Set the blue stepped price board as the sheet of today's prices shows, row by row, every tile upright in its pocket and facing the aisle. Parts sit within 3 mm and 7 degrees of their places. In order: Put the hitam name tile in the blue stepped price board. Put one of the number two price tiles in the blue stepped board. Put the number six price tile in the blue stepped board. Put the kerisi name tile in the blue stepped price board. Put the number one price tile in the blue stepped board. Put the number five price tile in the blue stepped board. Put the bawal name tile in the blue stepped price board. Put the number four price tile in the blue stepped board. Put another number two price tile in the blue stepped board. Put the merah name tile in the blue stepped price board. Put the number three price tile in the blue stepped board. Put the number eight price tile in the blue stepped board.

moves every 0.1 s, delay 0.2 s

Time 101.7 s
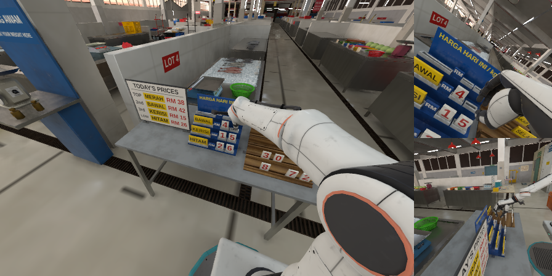C542 R546614407508596527532472590020t521546677i534587678m509587678r486558589l469556581e545532261 E520542

R543507467497500500500r500500503l500500502
R544507466497500500500r500499502l500499502
R543507467496500501500
R544508467496500501500
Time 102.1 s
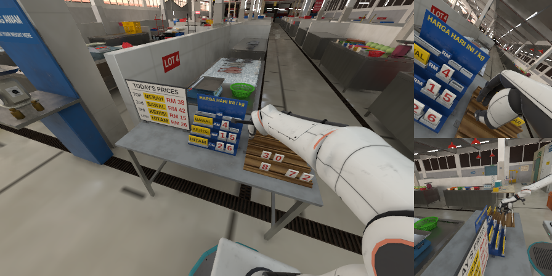C542 R564618392507597523532476592020t521546677i534587678m509587678r486558593l469556583e547531249 E520542

R543508468496500500500
R543507467496500500500
R544508466496500500500
R543507467497500500500
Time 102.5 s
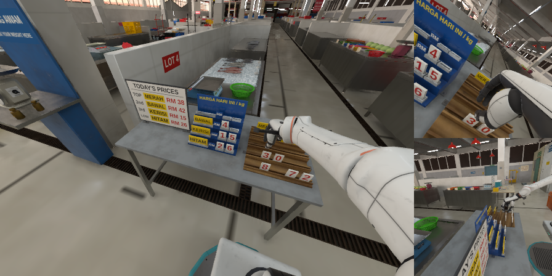C542 R582621378505598518532481593020t521546677i534587678m509587678r486557594l469555584e546531241 E520542

R544508467496500500500
R544509467496500500500
R544510467496500500500
R542509467496500500500
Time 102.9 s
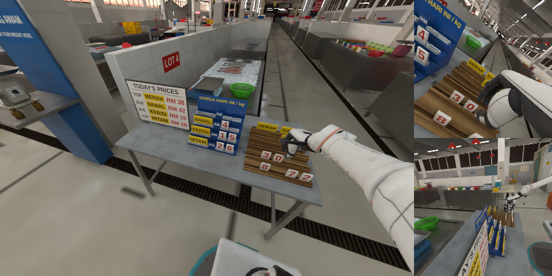C542 R601625363504599514532486594020t521546677i534587678m509587678r486557594l469555584e544531238 E520542

R539509469496500500500
R534509473496500500500
R525512481
R514513489
